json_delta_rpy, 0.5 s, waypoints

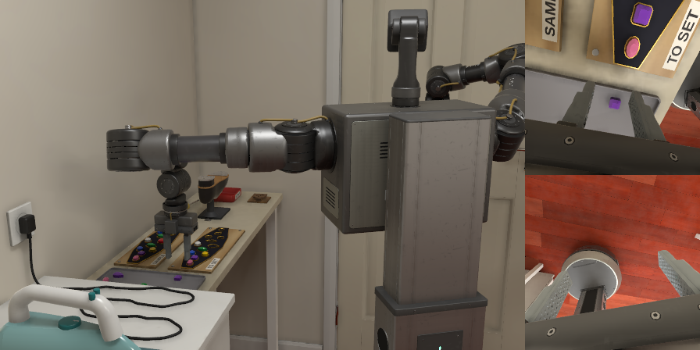R 513 -319 223, 0 0 -100, 0 -100 0, 110. L 346 526 61, 1 0 -100, -42 -91 0, 44. Base. Camera -1220 581 679, 95 -18 -24, -19 -98 -2

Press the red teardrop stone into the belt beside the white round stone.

{"right": {"position": {"x": -0.1, "y": -0.2, "z": 0.0}, "rotation": {"roll": 0.0, "pitch": -0.1, "yaw": 0.0}}, "left": {"position": {"x": -97.8, "y": 35.8, "z": -5.1}, "rotation": {"roll": 0.0, "pitch": 0.2, "yaw": 0.0}}}
